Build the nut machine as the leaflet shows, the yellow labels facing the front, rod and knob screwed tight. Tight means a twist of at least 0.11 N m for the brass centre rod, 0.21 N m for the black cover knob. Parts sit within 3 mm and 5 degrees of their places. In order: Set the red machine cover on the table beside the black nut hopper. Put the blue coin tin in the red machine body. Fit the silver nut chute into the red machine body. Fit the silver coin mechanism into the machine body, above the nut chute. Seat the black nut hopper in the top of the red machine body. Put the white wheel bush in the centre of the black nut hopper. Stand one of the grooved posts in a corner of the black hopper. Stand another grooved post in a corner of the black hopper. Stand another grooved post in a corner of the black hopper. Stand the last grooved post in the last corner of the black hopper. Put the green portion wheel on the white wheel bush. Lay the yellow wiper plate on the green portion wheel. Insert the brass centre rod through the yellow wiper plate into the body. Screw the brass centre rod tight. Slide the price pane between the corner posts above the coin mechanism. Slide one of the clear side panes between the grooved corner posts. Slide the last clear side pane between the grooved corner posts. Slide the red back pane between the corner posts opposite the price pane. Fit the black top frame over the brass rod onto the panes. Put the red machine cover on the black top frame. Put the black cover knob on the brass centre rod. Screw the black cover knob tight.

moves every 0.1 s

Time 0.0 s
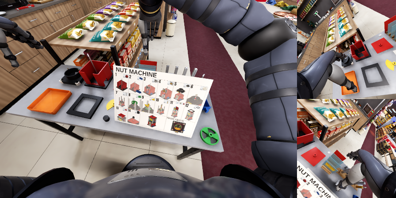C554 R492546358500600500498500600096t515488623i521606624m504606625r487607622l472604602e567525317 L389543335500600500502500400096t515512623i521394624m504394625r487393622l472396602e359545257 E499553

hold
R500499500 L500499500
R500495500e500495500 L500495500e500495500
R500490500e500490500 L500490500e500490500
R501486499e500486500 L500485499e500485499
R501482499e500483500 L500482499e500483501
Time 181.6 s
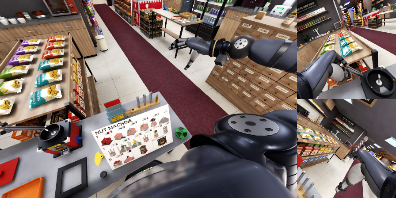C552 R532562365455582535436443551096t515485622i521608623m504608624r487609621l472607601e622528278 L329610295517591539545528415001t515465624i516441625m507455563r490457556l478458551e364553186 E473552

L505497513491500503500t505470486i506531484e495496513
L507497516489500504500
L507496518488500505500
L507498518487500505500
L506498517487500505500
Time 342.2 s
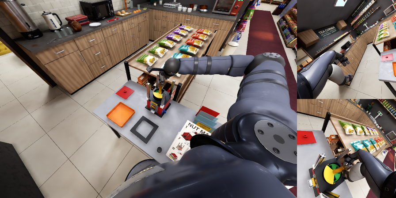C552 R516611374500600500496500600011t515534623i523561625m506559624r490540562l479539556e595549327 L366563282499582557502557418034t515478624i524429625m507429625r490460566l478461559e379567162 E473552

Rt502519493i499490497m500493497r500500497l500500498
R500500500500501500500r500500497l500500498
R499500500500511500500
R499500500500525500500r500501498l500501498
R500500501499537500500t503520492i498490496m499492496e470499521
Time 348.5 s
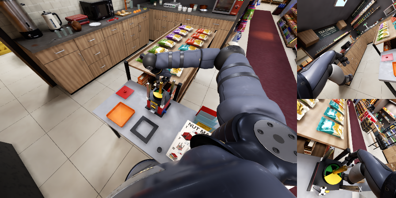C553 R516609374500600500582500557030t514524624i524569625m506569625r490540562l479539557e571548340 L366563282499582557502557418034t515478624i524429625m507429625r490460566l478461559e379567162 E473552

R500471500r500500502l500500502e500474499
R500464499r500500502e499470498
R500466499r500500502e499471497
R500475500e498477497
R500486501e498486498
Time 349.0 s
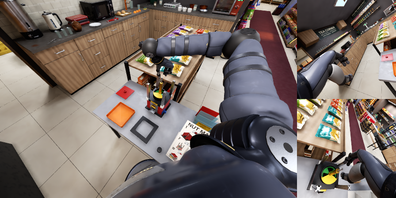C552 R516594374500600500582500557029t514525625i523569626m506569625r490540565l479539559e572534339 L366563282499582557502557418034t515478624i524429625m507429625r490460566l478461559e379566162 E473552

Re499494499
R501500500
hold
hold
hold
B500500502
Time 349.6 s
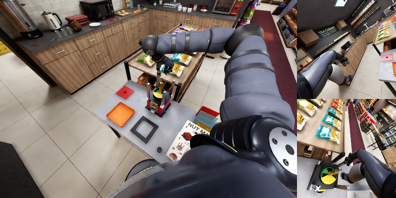C552 R516592374500600500582500557029t514525625i523569626m506569625r490540566l479539559e572532338 L366562282499582557502557418034t515478624i524429625m507429625r490460566l478461559e379566162 E473552

B500500511
B500500525
R498500500 L499500499 B500500540
L498500498 B500500553
L498500497 B500500562
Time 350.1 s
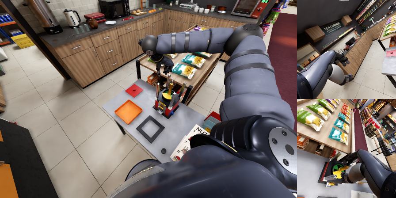C553 R516592375500600500582500557029t514525625i523569626m506569625r490540566l479539559e574533336 L366562282499582557502557418034t515478624i524429625m507429625r490460566l478461559e378566165 E473552

R499499499 B500500568
B500500571
R500499500 B500500571
B500500568
B500500562
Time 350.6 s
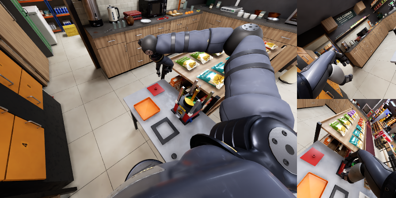C552 R516592375500600500582500557029t515525625i523569626m506569625r490540566l479539559e574532337 L366562281499582557502557418034t515478624i524429625m507429625r490460566l478461559e378567165 E473552

B500500552
B500500540
R502501500 L502500501 B500500527
L502500502 B500500513
R503501500 B504500502
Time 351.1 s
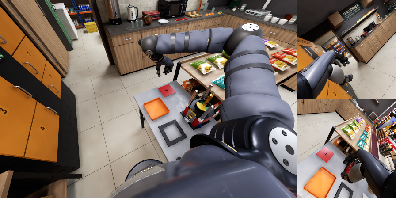C552 R516592375500600500582500557029t515525625i523569626m506569625r490540566l479539559e571533339 L366563282499582557502557418034t515478624i524429625m507429625r490460566l478461559e379567162 E473552

B514500498
B526500499
B537500500
B546500499
B554500499
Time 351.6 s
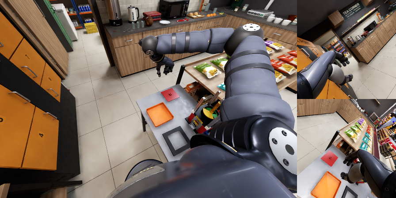C552 R516592374500600500582500557029t515525625i523569626m506569625r490540566l479539559e573533336 L366563282499582557502557418034t515478624i524429625m507429625r490460566l478461559e381567159 E473552

L500500502 B559500499
B563500500
B565500500
B564500500
B561500500
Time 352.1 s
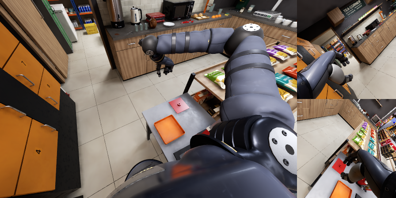C553 R516592374500600500582500557029t515525625i523569626m506569625r490540566l479539559e573533335 L367563282499582557502557418034t515478624i524429625m507429625r490460566l478461559e381566159 E473552

B556500500
B548500500
B539500500
B529500500
B518500500
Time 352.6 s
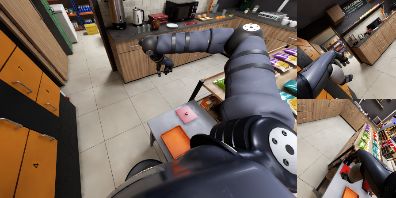C553 R516593374500600500582500557029t515525625i523569626m506569625r490540566l479539559e572533336 L367563282499582557502557418034t515478624i524429625m507429625r490460566l478461559e380566160 E473552

B507500499
B501500496
B499500490
R501499499 B499500483
B500500476
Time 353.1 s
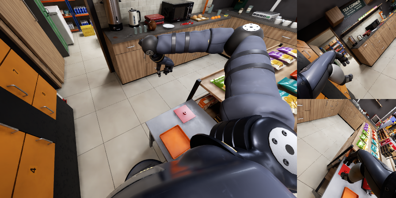C552 R516592375500600500582500557029t515525625i523569626m506569625r490540566l479539559e570533339 L366562282499582557502557418034t515478624i524429625m507429625r490460566l478461559e379566162 E473552

L500501503 B500500469
R501500501 B500500462
B500500457
R502499499 B500500451
L501499500 B500500446
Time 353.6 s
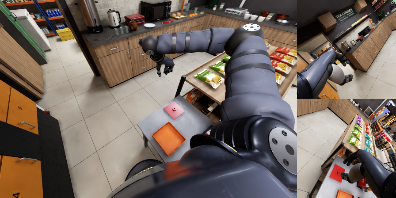C552 R516592374500600500582500557029t515525625i523569626m506569625r490540566l479539559e569533340 L367563282499582557502557418034t515478624i524429625m507429625r490460566l478461559e380566160 E473552

B500500440
B500500436
R501500500 L501500501 B500500432
B500500428
B500500425
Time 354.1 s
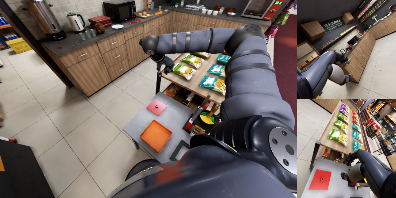C552 R517592374500600500582500557029t515525625i523569626m506569625r490540566l479539559e569533340 L367563282499582557502557418034t515478624i524429625m507429625r490460566l478461559e381566159 E473552

R501500500 B500500422
B500500420
R501500500500501500500 B500500418
B500500417
R500500499 B500500416
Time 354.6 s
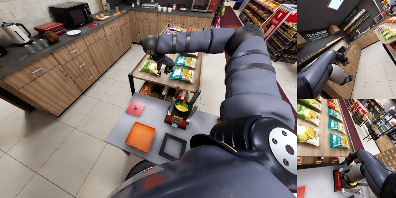C553 R517592374500600500583500556029t515525625i523569626m506569625r490540566l479539559e568533340 L367563282499582557502557418034t515478624i524429625m507429625r490460566l478461559e381566158 E473552

B500500416
B500500416
B500500418
B500500420
B500500422
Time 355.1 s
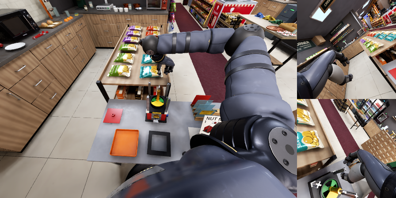C553 R517592374500600500583500556029t515525625i523569626m506569625r490540566l479539559e568533340 L367563282499582557502557418034t515478624i524429625m507429625r490460566l478461559e381566159 E473552

B500500425
B500500428
B500500432
B500500436
B500500442
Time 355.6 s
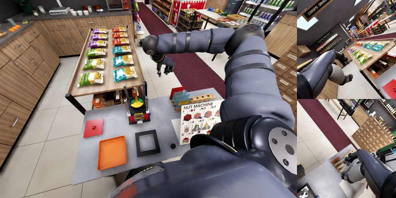C553 R517592374500600500583500556029t515525625i523569626m506569625r490540566l479539559e569533340 L367563282499582557502557418034t515478624i524429625m507429625r490460566l478461559e380566159 E473552

R499500500 B500500447
B500500452
L499500499 B500500457
B500500464
B500500471
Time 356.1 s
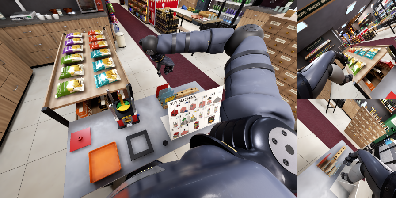C553 R516592374500600500583500556029t515525625i523569626m506569625r490540566l479539559e570533339 L367563282499582557502557418034t515478624i524429625m507429625r490460566l478461559e379566161 E473552

L500500499 B500500477
R499499500500499500500 B500500483
R498499500 L499500498 B500500490
hold
hold
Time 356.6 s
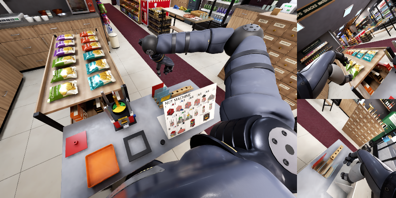C552 R516592375500600500582500557029t515525625i523569626m506569625r490540566l479539559e571533338 L366563282499582557502557418034t515478624i524429625m507429625r490460566l478461559e379567162 E473552

R503508500500495500500t500503500i500497500m500499501
R507517501500489500500t500505500i500495500m500496501
R510523501500483500500m500495500
R511526501501476499500t501508498i500495499m500496499
R511527501501471499500t500501500i500499500
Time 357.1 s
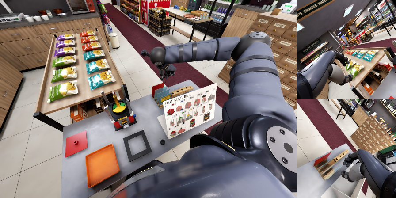C553 R520601375501600501565499576018t515530624i523563626m506564625r490540566l479539559e579537336 L366563282499582557502557418034t515478624i524429625m507429625r490460566l478461559e379567162 E473552

R510527501501469500500e531511484
R510527501501468500500e533510481
R510526501502468500500t500499500e532512479
R511526501502468500500e531513477
R511526502501468500500e529512477
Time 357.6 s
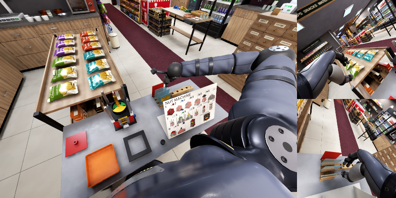C553 R526617376501600503505497600019t515530624i523563626m506564625r490540566l479539559e596543326 L366562282499582557502557418034t515478624i524429625m507429625r490460566l478461559e379566162 E473552

R509528502501468501500e525511478
R508530501502468501500e519511482
R505532500502472501500e512511489
R502532501501478501500e504510496 L500500501e500502500
R501529501500488501500e498508502 L500500501e500498500
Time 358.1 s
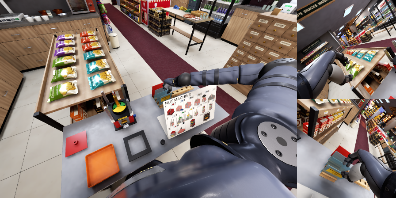C552 R528634376498600505456495590019t515530624i523563626m506564625r490540566l479539559e603549319 L366563282499582557502557418034t515478624i524429625m507429625r490460566l478461559e379567162 E473552

R501523501500496501500
R500513500
hold
hold
hold
hold
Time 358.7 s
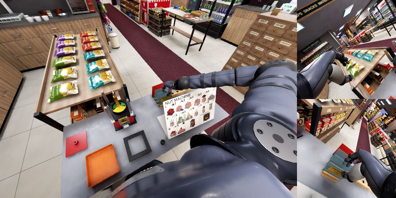C552 R528639376497600505455495589019t515530624i523563626m506564625r490540566l479539559e602551320 L367563282499582557502557418034t515478624i524429625m507429625r490460566l478461559e379566162 E473552

hold
R502508500502501501500
R504516499504501502500
R503516498
R500512499
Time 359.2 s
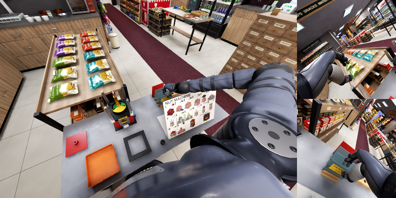C552 R529645376496600508456491589019t515530624i523563626m506564625r490540566l479539559e602554320 L367563282499582557502557418034t515478624i524429625m507429625r490460566l478461559e379566162 E473552

R499508500
R500505500
R500502500
hold
hold
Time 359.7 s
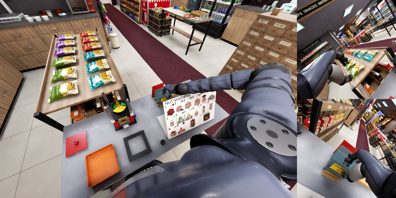C552 R529647376496600508456491589019t515530624i523563626m506564625r490540566l479539559e601555321 L367563282499582557502557418034t515478624i524429625m507429625r490460566l478461559e379566162 E473552

hold
hold
Rt500505500i500494499m500496500
hold
Rt500505500i500494500m500496501
Rt500504500i500496500m500496500
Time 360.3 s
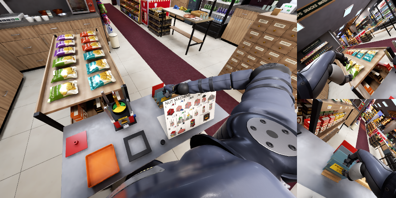C552 R529647376496600508456491589008t515535624i524557625m506559625r490540566l479539559e601555321 L367563282499582557502557418034t515478624i524429625m507429625r490460566l478461559e379566162 E473552

Rt500504500i500496500m500495500
Rt500504500i500495500m500495500
Rt500504500i500496500m500495500
Ri500499500m500495500
Rt500504498i499498499m500499499
Rt501509497i499497498m499498498r500500497l500500498
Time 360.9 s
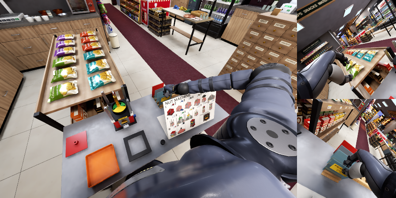C552 R529647376496600508456491589000t515538625i524553626m507553626r490540566l479539559e601555321 L367563282499582557502557418034t515478624i524429625m507429625r490460566l478461559e379566162 E473552

Rl501500497
Ri499496498m500496498r500500497
Ri499495499r500500497l501501498
Rr500500497l500500498
Rr500500497l500500498
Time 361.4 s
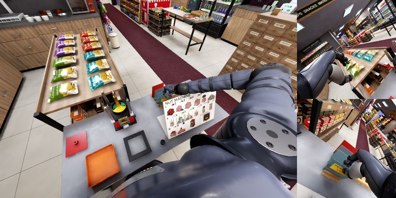C552 R529647376496600508456491589000t515539624i524553626m507554625r490540561l479540555e601555321 L367563282499582557502557418034t515478624i524429625m507429625r490460566l478461559e379566162 E473552

R500494500
R500482500r500501498l500501498
R501470500
R500460499
R500460499r499501499l500501499
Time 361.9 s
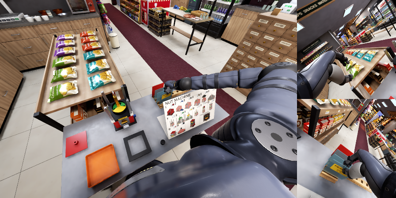C553 R529635376496600508456491589000t515539624i523553626m507553625r490541558l479541553e605551317 L367563282499582557502557418034t515478624i524429625m507429625r490460566l478461559e379566162 E473552

R500468500
R500481500500500500500
Rr500501499l500500499
R499498500
hold
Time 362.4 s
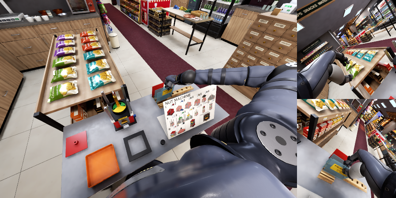C553 R529626376496600508456491589000t515539624i523553626m507553625r490542557l478542552e608550313 L367563282499582557502557418034t515478624i524429625m507429625r490460566l478461559e379566162 E473552

R500500500
R500498500e500496501 L500498500
R500492500e499490501 L500492500e500493500
R500484500e500483501 L500484500e500485500
R500478499e500478500 L500478499e500479500
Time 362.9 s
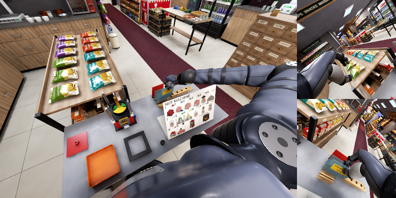C553 R529625376496600508456490589000t515539624i523553626m507553625r490542557l478541551e608549314 L367562282499582557502557418034t515478624i524429625m507429625r490460566l478461559e379567162 E473552

R500473499e501477499 L500473499e499477501
R500473500e501478499 L500474499e499477501
R501477500e501478499 L500476500e499478501
R501480501m499497499e500479500 L500480501e500480500
R500481500e500479500 L500481500e500479500
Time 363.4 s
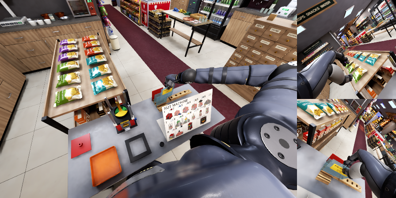C552 R529624376495600508456490589000t515539624i523553626m507554625r490542557l478541551e608549313 L366561282499582557502557418034t515478624i524429625m507429625r490460566l478461559e378566163 E473552

R500483500e499481501 L500484500e501481499
R500489500e499485502 L500490500e502485499
hold
hold
hold
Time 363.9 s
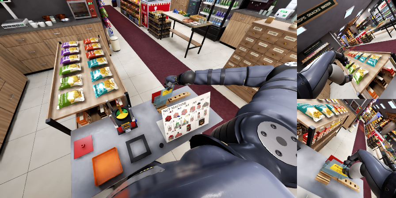C552 R529626376496600508456491589000t515539624i523553626m506554625r490542557l478541551e607549314 L366563282499582557502557418034t515478624i524429625m507429625r490460566l478461559e379567162 E473552

hold
hold
R500489499
R500478499
R500466500
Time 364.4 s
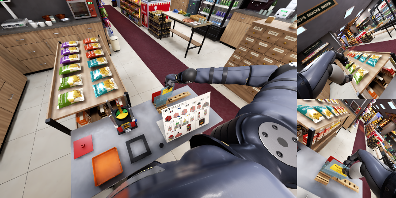C553 R529622376496600508456490589000t515539624i523553626m506554625r490542557l478541551e609549312 L366563282499582557502557418034t515478624i524429625m507429625r490460566l478461559e379567162 E473552

R499458500
R495451497499500501500
R489449493498501501500
R477455487
R465464481499500500500
